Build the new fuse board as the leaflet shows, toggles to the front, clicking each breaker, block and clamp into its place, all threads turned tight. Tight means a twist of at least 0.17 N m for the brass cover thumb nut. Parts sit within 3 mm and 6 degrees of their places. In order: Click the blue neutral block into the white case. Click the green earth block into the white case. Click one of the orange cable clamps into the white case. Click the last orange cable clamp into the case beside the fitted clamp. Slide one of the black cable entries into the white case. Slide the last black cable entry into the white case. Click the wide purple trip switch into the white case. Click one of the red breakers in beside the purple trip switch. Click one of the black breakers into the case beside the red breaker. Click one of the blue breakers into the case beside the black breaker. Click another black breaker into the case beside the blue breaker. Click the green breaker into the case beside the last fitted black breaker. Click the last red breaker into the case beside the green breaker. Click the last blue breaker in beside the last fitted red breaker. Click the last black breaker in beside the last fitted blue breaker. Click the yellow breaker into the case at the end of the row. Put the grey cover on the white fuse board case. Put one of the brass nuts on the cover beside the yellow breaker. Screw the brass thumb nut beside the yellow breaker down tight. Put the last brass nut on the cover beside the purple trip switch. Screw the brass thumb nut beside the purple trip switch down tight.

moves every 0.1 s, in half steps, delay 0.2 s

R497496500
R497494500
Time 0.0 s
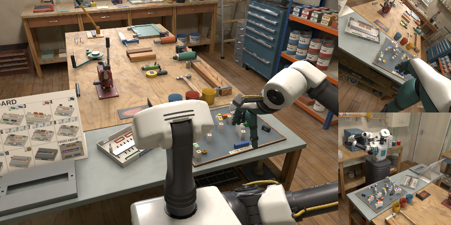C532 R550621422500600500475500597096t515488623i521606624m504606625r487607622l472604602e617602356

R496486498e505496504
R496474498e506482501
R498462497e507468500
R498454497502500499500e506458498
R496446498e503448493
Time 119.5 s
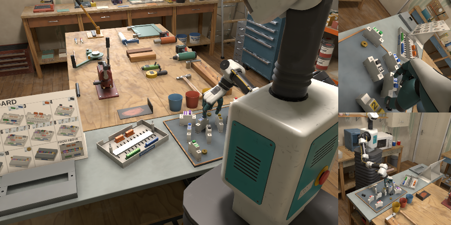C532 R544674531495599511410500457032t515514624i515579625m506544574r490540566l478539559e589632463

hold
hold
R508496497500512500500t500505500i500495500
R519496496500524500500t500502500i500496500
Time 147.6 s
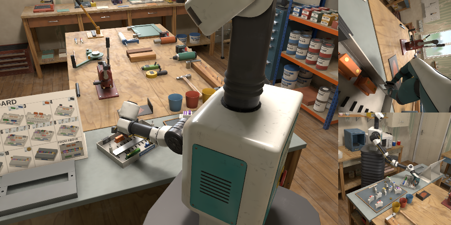C532 R451688539534581547430489571003t515534624i516559625m507544565r490542557l479541552e506639442

R501496502484500502500
R502494503478500501500t502508498i501493498
R504496502480500499500t501510497i501492497m500501499
R506496501487500499500t501511497i501490497m500501498r500501499l500500499
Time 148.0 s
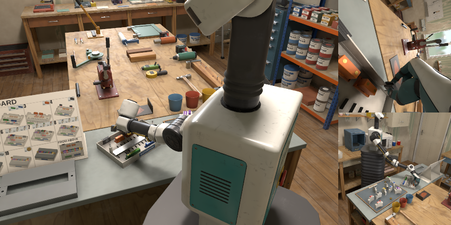C532 R450688539534584543430492571003t515533624i516558625m507544565r490542557l479541552e504637444

R507496500t501510498i501492498
R506496501t501506499i501495499
R507498503m500500501l500500501
R506500501504500495500t501507498i501493498
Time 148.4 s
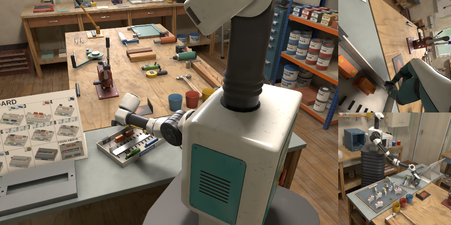C532 R450689540534587534430499572003t515534624i516558625m507545563r490543557l478541551e503634446

R503504498509500491500t500509497i501491497m499500500
R499508496510500490500t500511496i501490496m500500499l500500499
R498510494510500490500t500512496i502489496
R500508493507500493500t500514496i502488496
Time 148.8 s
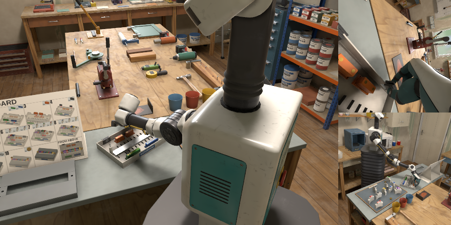C532 R451689540536586536430499572003t516534624i516558625m507545564r490543557l478541552e502633446

Ri502488496
Rt500512496i501489496r500500499
Rt500510497i501490497
Rt501511496i502489496
